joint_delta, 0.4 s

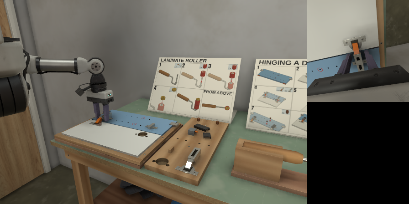R joints -77 95 93 121 87 85 136, 640 121 31, 0 0 -100, 0 100 0, 40. Torso joints 629. Base. Camera 65 -495 344, 81 50 -30, 51 -86 -4

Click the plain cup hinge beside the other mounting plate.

R519528455520454522460500 B500500500
